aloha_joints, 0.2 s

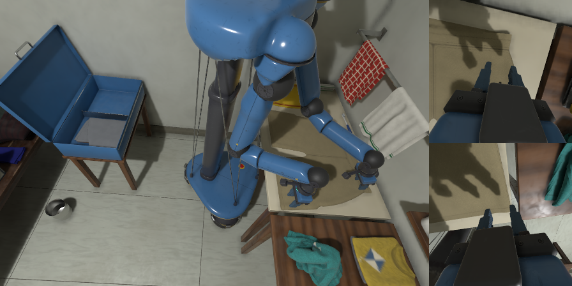R joints 10 -11 124 0 -113 -32, 351 -260 346, 0 0 -100, 39 -92 0, 40. L joints -30 33 63 -19 -81 53, 636 -24 348, 37 16 -91, 38 -92 0, 40. Torso joints 681. Base. Camera 101 -748 1215, -17 56 -81, 90 42 10
[-0.526, 0.568, 1.099, -0.332, -1.416, 0.927, 0.43, 0.166, -0.192, 2.157, 0.004, -1.965, -0.561, 0.42, 0.681, 0.000, 0.000, 0.000]

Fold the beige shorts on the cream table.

[-0.526, 0.569, 1.110, -0.331, -1.427, 0.923, 0.43, 0.166, -0.188, 2.167, 0.004, -1.979, -0.561, 0.42, 0.673, 0.000, 0.000, 0.000]
